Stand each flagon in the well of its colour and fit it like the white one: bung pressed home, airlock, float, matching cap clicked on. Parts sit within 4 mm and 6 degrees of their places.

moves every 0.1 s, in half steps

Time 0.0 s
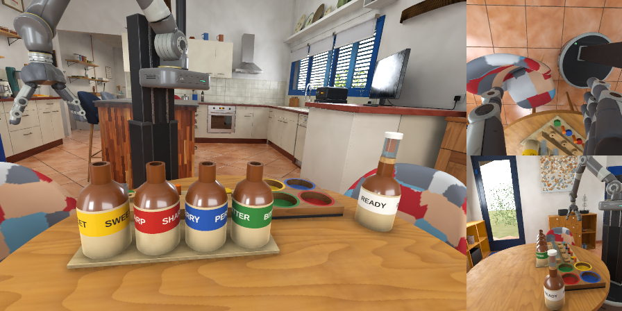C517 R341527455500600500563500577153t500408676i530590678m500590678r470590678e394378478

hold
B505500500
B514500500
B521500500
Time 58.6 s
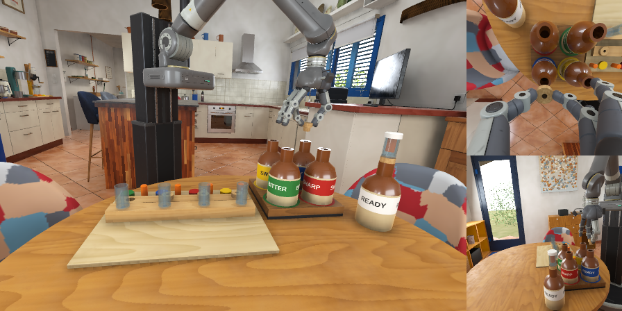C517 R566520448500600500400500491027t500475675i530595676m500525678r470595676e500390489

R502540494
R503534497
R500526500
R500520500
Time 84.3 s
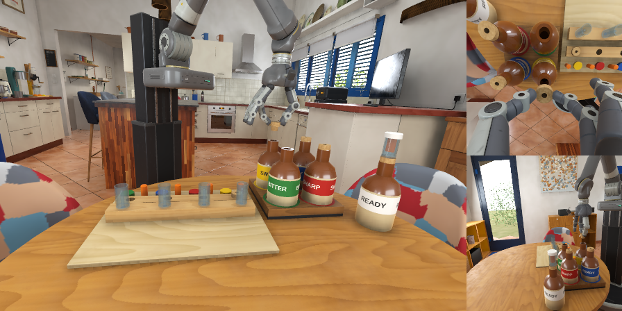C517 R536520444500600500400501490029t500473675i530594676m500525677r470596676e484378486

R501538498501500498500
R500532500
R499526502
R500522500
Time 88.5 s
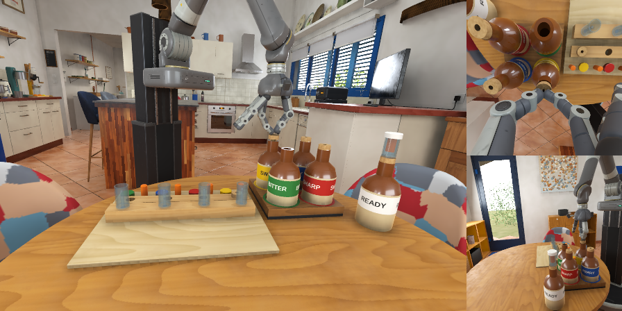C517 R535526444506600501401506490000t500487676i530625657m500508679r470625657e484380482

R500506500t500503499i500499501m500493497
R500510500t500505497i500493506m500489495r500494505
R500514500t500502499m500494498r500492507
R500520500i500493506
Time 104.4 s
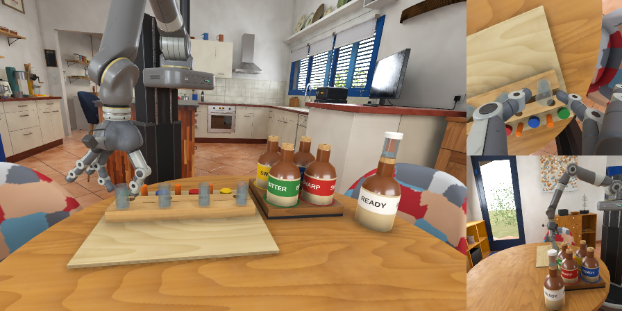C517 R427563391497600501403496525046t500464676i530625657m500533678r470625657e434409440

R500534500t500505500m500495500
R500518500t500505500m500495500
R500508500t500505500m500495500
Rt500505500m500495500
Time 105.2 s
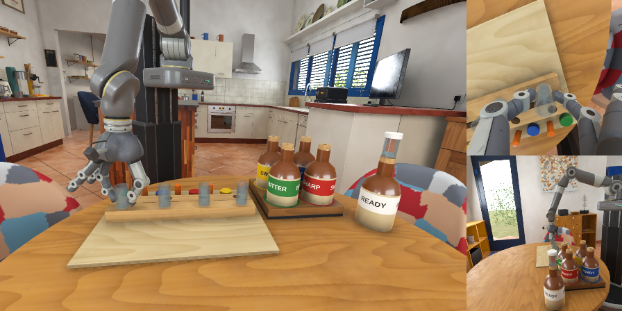C517 R427568391497600501403496525029t500472676i530625657m500525678r470624657e434413438

Rt500510496i500493506m500484494r500493506
R500496500t500511496i500491508m500483493r500493506
R500478500t500512497i500492506m500482494r500492506
R502458501i500492506r500492506
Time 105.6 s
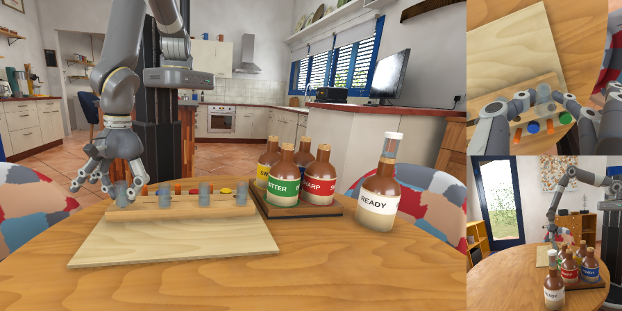C517 R427565391497600501403497525027t500473676i530615665m500524678r470615665e434411439

R506444502i500492506r500492506
R513436506t500511496i500492505r500492505
R537428516i500493505r500492505e519440535
R565424528i500496502r500493504
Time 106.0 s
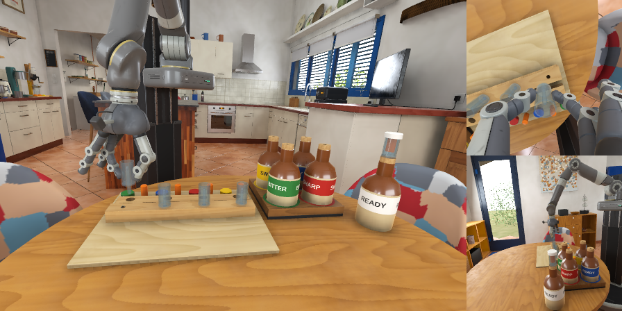C517 R433550393497600500403497525027t500474676i530607671m500524678r470606671e437400445

R589430536502502501500i500496502r500492504
R602442542i500500499
R606454543r500494503
R608460544500502500500r500495502
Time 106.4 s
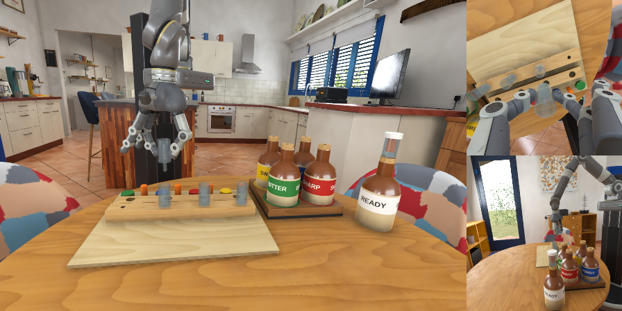C517 R455538402497600501404496526027t500474675i530601675m500524678r470598675e451388456

R612462545
R612462545502502501500e551472545
R609462546502502501500
R610462544501502498500
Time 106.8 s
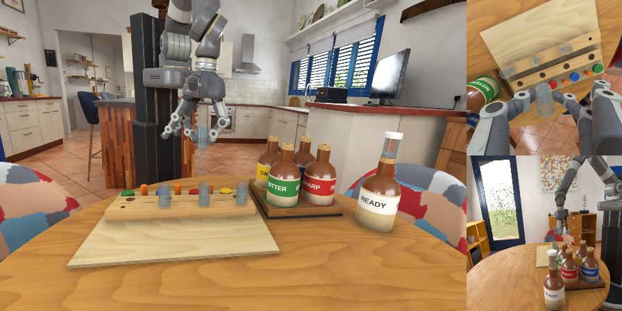C517 R480529413496600501404496528027t500474675i530601675m500524678r470595676e463381467

R612462545501502498500
R610462544500502500500
R610462544502502501500
R612464545502502501500
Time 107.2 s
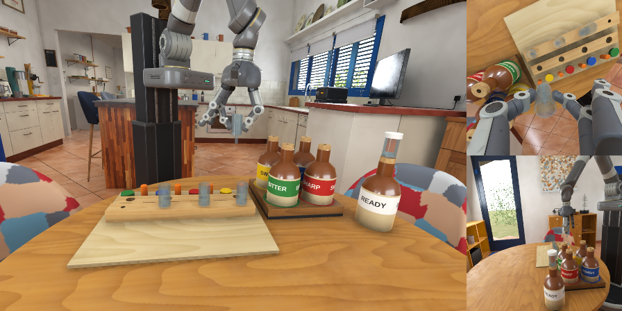C517 R505520423496600501405496530027t500474675i530601675m500524678r470595676e474377478

R612468545500502500500e535496536
R612472545501502498500
R612474545501502498500
R613478547500502500500
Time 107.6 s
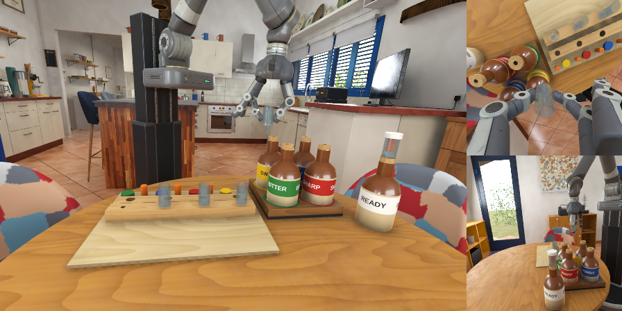C517 R530514433496600501405496532027t500474675i530601674m500524678r470595676e483378485

R617484549500502500500
R616488546
R610490544
R602494542501502498500e542528513
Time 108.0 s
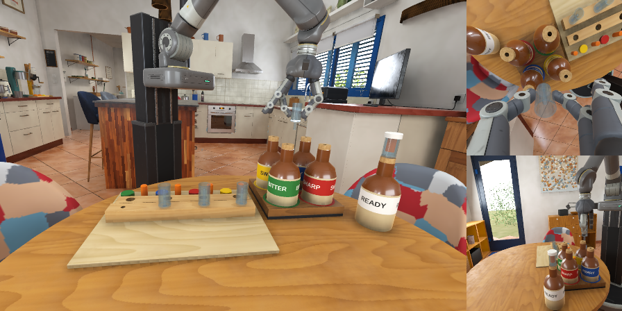C517 R556511443496600501406496533027t500474675i530601674m500524678r470595676e495383492

R582498534
R556500523
R527500513
hold
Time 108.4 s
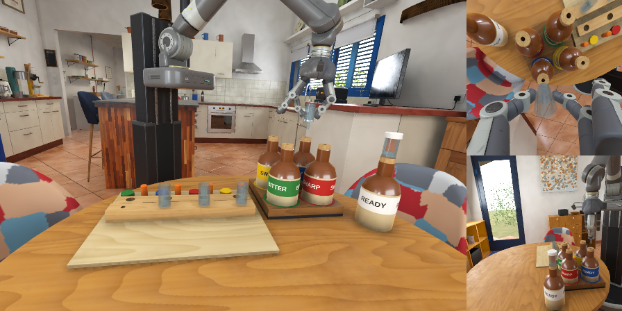C517 R566511448496600501406496534027t500474675i530601674m500524678r470595676e501388493

hold
hold
hold
hold
hold
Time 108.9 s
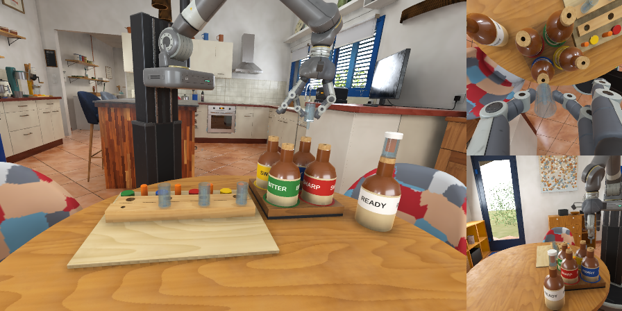C517 R566511448497600501406497533027t500474675i530601674m500524678r470595676e500387493

R499512498
R501526496499500502500
R501530498
R500524500
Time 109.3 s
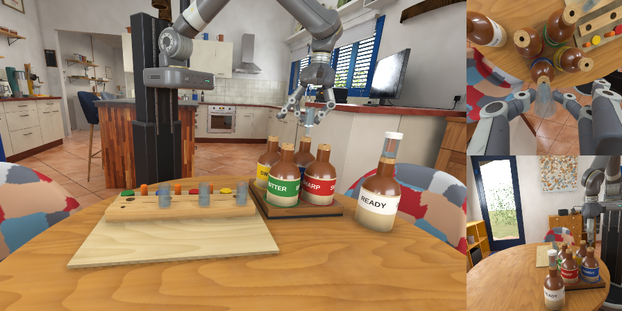C517 R566516447496600501406496533027t500474675i530601675m500524678r470595676e502390492

R498522501
R500522500500500500500
R500526500
R500530500
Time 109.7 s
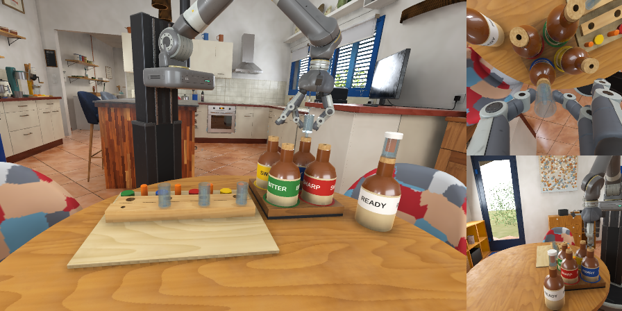C517 R566522447496600501406495533027t500474675i530601674m500524678r470595676e504393492

R500526500
R500518500
R500510500
hold
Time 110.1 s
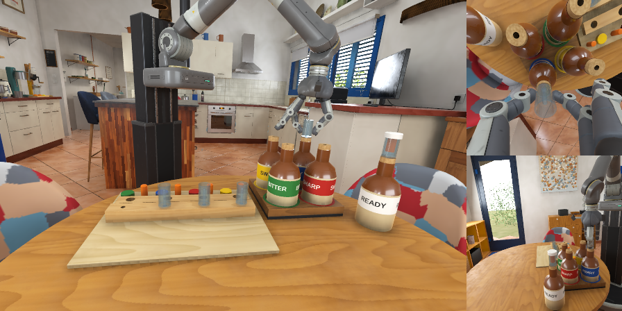C517 R566526447496600501406496533027t500474675i530601674m500524678r470595676e506395491

hold
R500500500500498500500t500508498i500506497m500486496
R500500500500496500500t500503500i500502499m500495499
Rt500499500i500499500m500501500
Rt500498500i500497502m500502500
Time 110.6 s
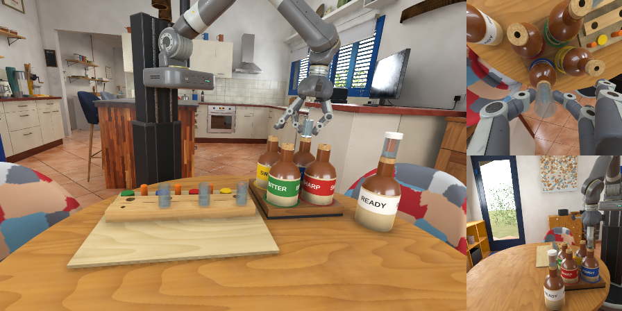C517 R566525447496600501405496532029t500473676i530603673m500525678r470595676e506395491

Rt500497500m500503500
Rt500496500m500504500
R500498500t500488500i500511493m500511500r500514493
R500494500i500513491r500520489
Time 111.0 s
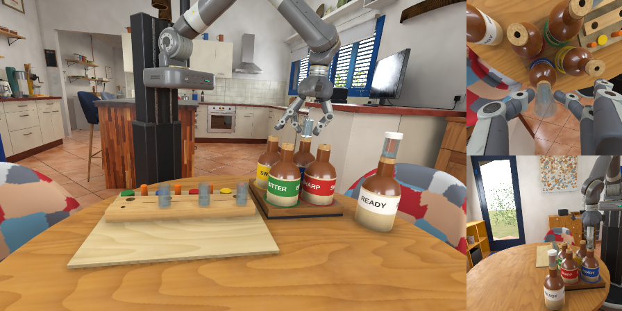C517 R566525448496600501405495532040t500468676i530603673m500531678r470598675e506395491

R500472500i500518487r500520488
R497448497r500516489
R489436480i500508494r500511491
R479440460i500505496r500507494e471476487
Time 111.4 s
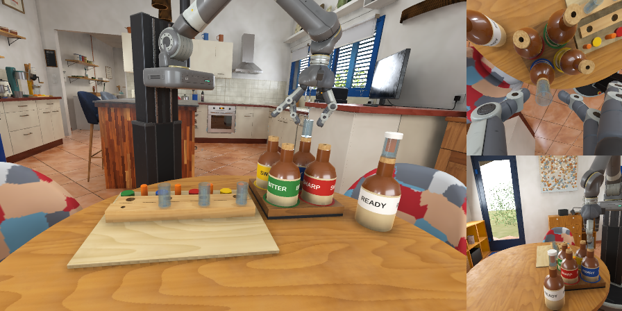C517 R565516446496600501405496532055t500460676i530619662m500538678r470621661e502390492

R459460429i500505495e468486467
R436486407500502500500r500502498e469498457
R418510414i500504496e467498456
R404526431500504500500i500503497
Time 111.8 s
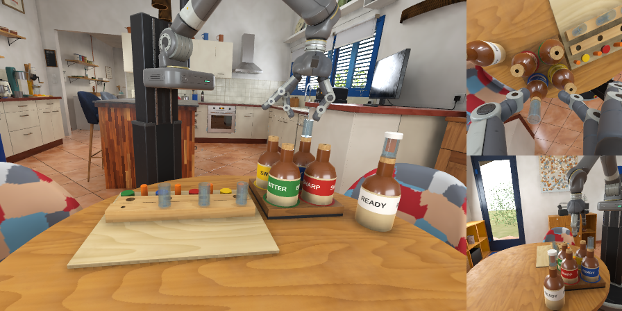C517 R552512428496600501406496533055t500460676i530620661m500538678r470624657e495388484

R395536447500504500500i500503497
R391542454500504500500
R390544458i500503497
R388544461500502500500i500506494
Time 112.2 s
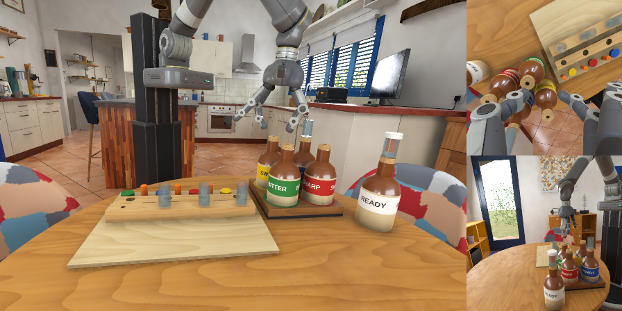C517 R528521417496600501406496535055t500460676i530618663m500538678r470624657e487387476

R389544466500504500500e457500462
R389546466500504500500e457504457
R389546466500504500500e459510458
R391546466500504500500e457514457
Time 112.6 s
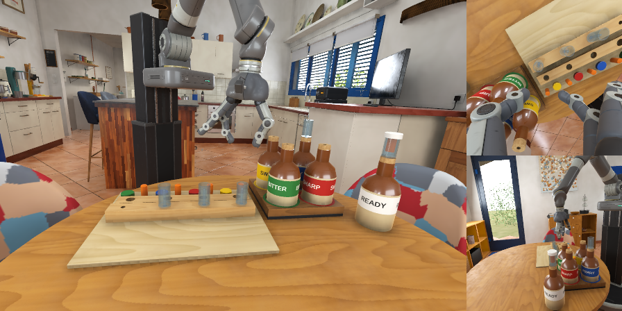C517 R506530410497600502407496537055t500460676i530619662m500538678r470624657e477388467

R390546468e453516456
R389546466498504499500e451520456
R390546464e449524455
R389546466499502502500e445528454
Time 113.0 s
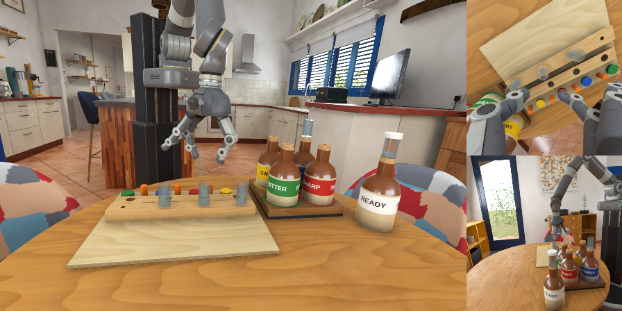C517 R482540403497600501408497540055t500460676i530619662m500538678r470624657e466392457

R393544467499504502500
R400542471
R424532476
R448522484
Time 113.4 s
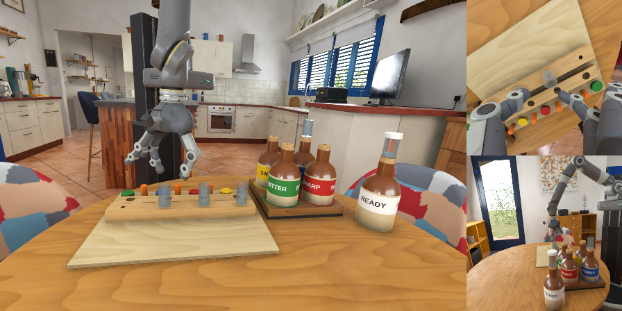C517 R457551395497600502409496541055t500460676i530619662m500538678r470624657e454399448

R475510492
R492502498
hold
R502500501500500500500
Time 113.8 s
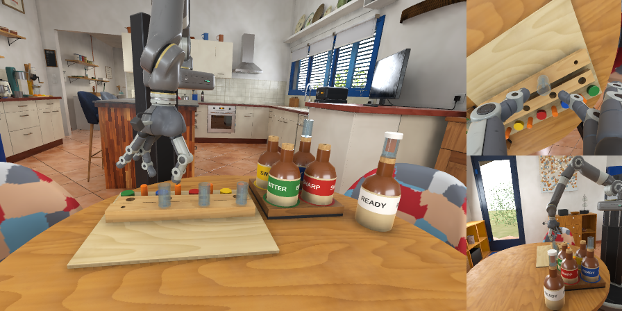C517 R453552394497600501409496541055t500460676i530619662m500538678r470624657e452400447

hold
hold
hold
R500534500t500505500m500495500
R500566500
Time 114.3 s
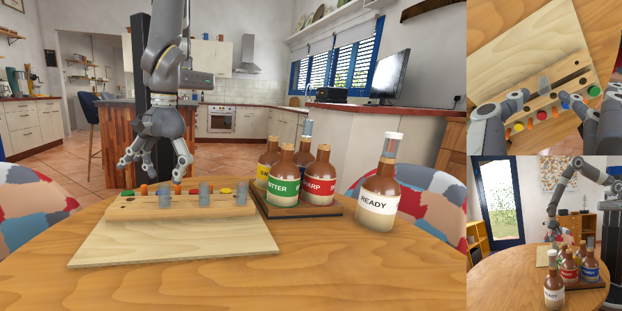C517 R454555394497600501409496541054t500460676i530619662m500537678r470624657e453402445

R500568500t500505500m500494500
R500552500t500505500m500494500
R501532502t500505500m500495500
R500518500t500505500m500495500
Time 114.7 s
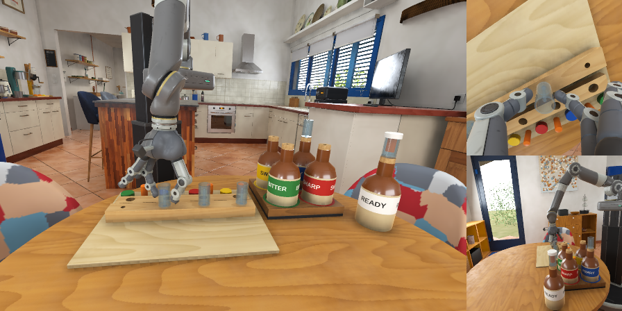C517 R454567394497600502409496541040t500466676i530619662m500530678r470624657e454412441

R500508500t500505500m500495500
Rt500505500m500495500
Rt500505500m500494500
Rt500501500m500499500
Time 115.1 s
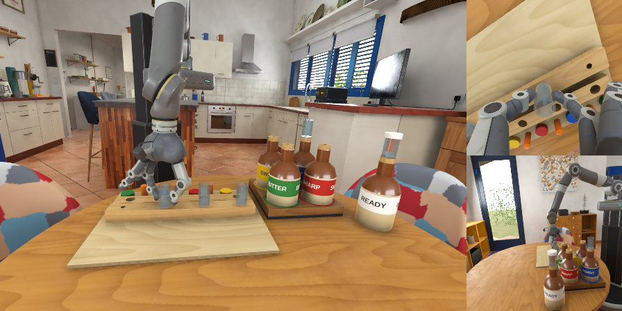C517 R454568394497600502409496541031t500471676i530619662m500525679r470624657e454412441

Rt500504498i500505496m500492497r500498502
Rt500508497i500501499m500486495r500494505
Rt500512496i500496503m500481493r500493506
R500496500i500492506m500483494r500492506
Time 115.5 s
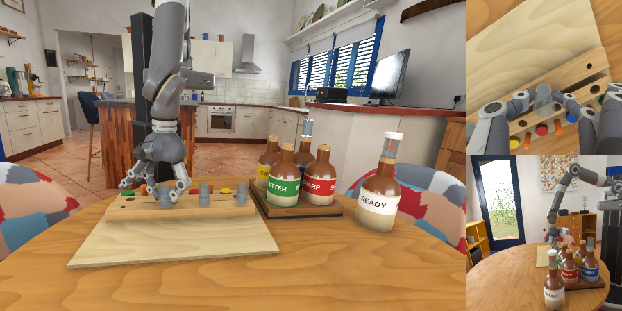C517 R454568394497600502409496541029t500472675i530617664m500524678r470620661e454412441

R500478500i500494505m500483494r500492506
R502458501i500497502r500492506
R504444501i500499501r500492505
R511436504r500492505e496450526
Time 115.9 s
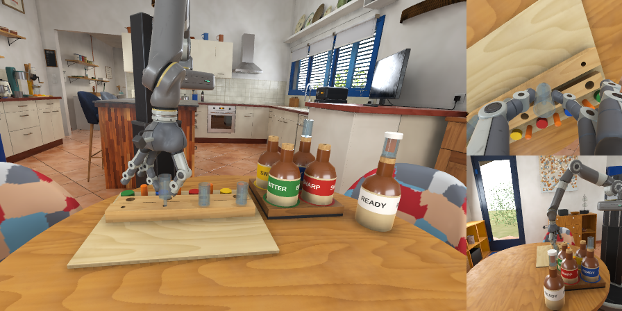C517 R454560394497600501409497541028t500472675i530609669m500524678r470610668e454406444

R536424507500502500500i500497502r500492505
R563418513i500498501r500492505
R589422517r500492504
R602432521502502501500i500498501r500493503
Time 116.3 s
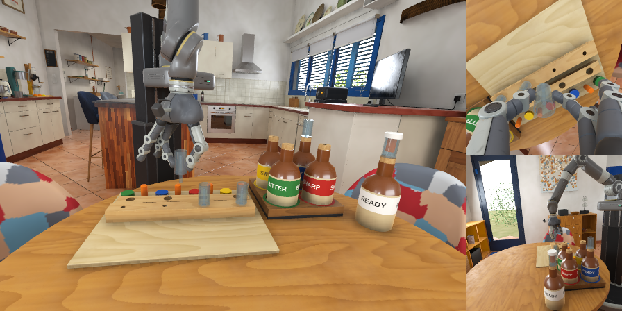C517 R467543397497600501409497542028t500472675i530607671m500524678r470601674e460394453

R606440522i500496502r500495502
R608446523502502501500
R612448522500504500500i500496502r500498501e545482539
R612450522500504500500i500496502
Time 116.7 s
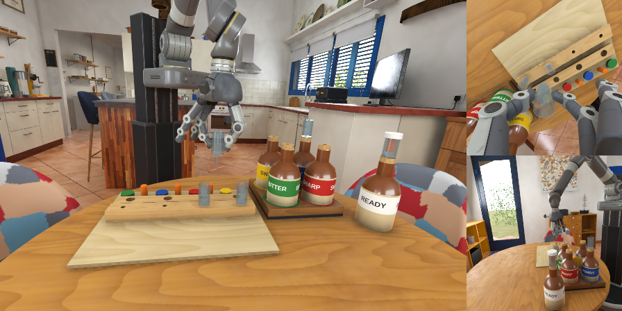C517 R492530402497600501410497544028t500472675i530603673m500524678r470596676e471388464

R611450521
R612450522500502500500i500496502
R612452524500504500500
R614456525
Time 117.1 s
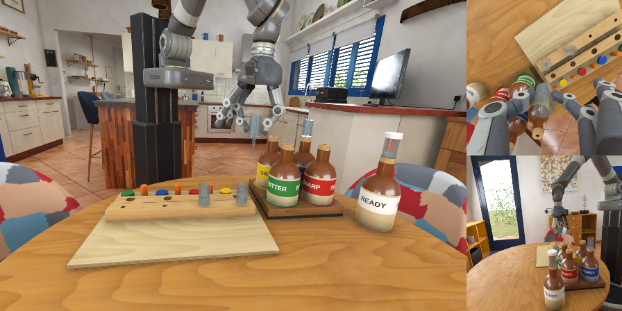C517 R517519407496600501412496547028t500472675i530599675m500524678r470595676e482386472

R616462523501502498500i500498501
R616470523
R618478524500502500500e545530512
R620484524
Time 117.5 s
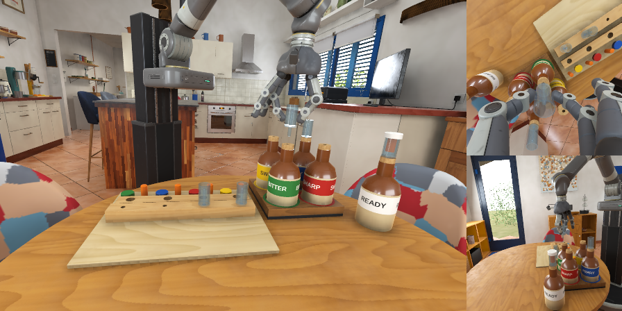C517 R543512413496600502412496548028t500472675i530597676m500524678r470595676e492391477

R616492523501502498500
R608498523501502498500
R585502518
R559504512
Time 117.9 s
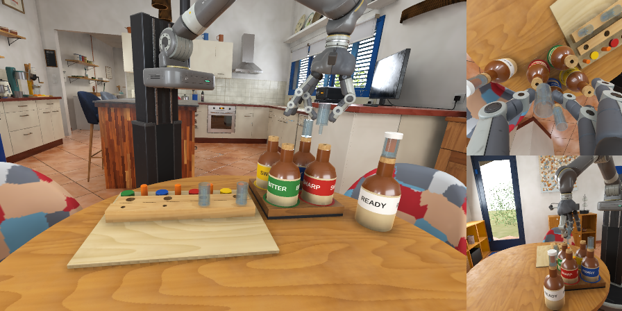C517 R566511418496600502413496549028t500472675i530597676m500524678r470595676e503402478

R528502504
R506500500
hold
hold
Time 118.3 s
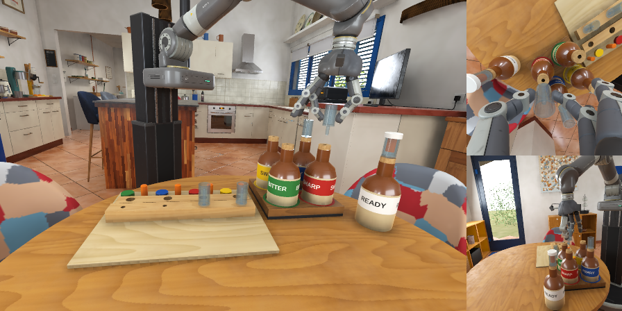C517 R570511418497600502413496549028t500472675i530597676m500524678r470595676e505404478

hold
R500500500
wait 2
R498514499
R498526499502500499500
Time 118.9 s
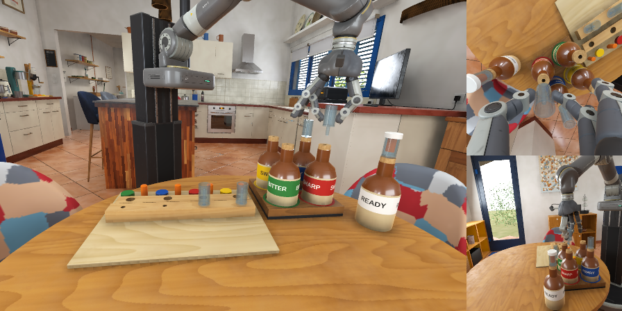C517 R570512418497600502413497549028t500472675i530597676m500524678r470595676e505405478

R498530499
R500526500
R500524500
R500522500
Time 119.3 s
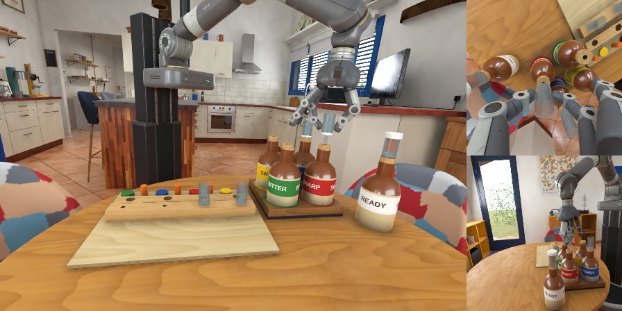C517 R570518418498600503413496549028t500472675i530597676m500524678r470595676e506408477

R498526499
R500530500
R500526500
R500520500
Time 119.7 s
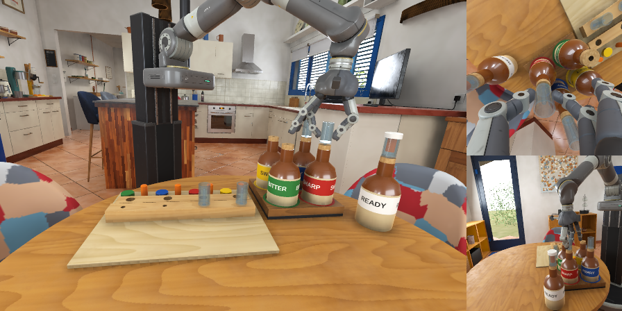C517 R570524418498600503413496549028t500472675i530597676m500524678r470595676e507411476

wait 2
R500502500
hold
Rt500508498i500499500m500487496
R500500500500498500500t500503499m500495499
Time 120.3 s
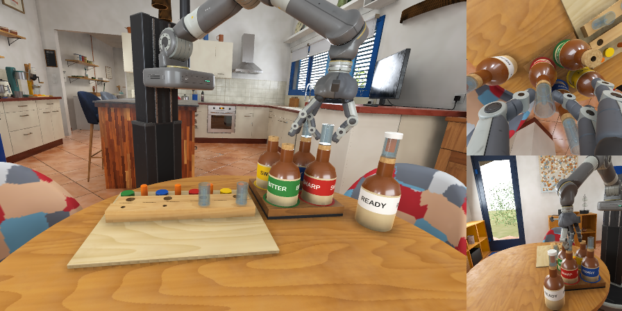C517 R570526418498600503413497549028t500472675i530596676m500524678r470595676e507411476

Rt500499500i500501500m500501500
R500500500500498500500t500498500i500501500m500502500
Rt500497500m500503500
Rt500496500m500504500
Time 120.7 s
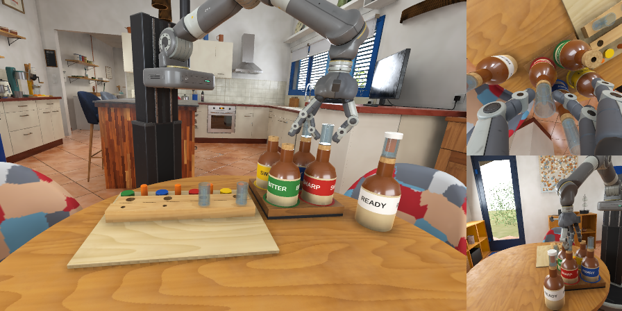C517 R570526418498600503412497547033t500470676i530597676m500526678r470595676e507411476

Rt500488500i500513492m500512500r500514493
Rt500491500i500520487r500520489
R500494500i500520487r500522486
R500472500i500515489r500515489
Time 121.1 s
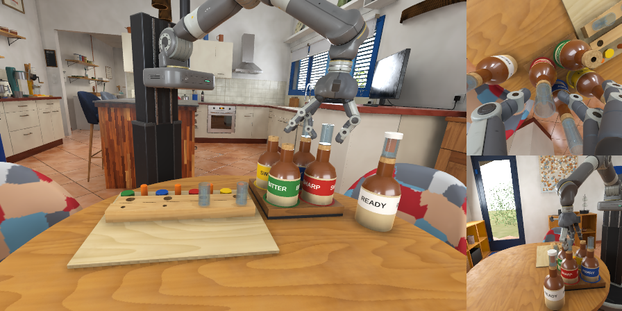C517 R570525418498600503412497548053t500461676i530615665m500537678r470613666e507411476

R499450498i500509493r500510492
R488444484i500505495r500506495
R477450466i500503497r500504497
R454476440e472494468
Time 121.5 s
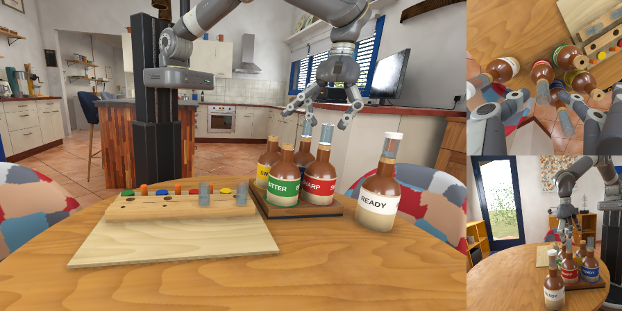C517 R567514414498600503412497548055t500460676i530623658m500538678r470623658e504406476

R431504426r500501499e465500458
R408530440e461490463
R395542461e458476474
R391546479498502499500e458472481
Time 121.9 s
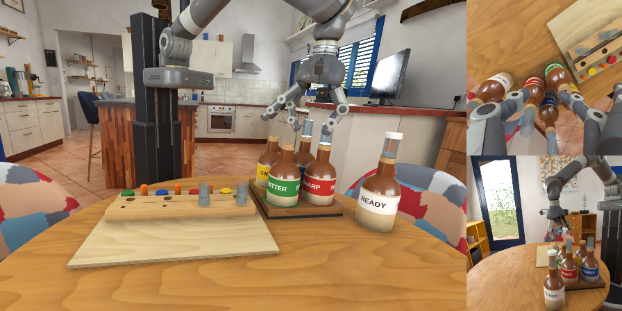C517 R548519401498600503412497548055t500460676i530624657m500538678r470624657e495404468

R389550487
R390552491
R389554495499502502500
R390554497
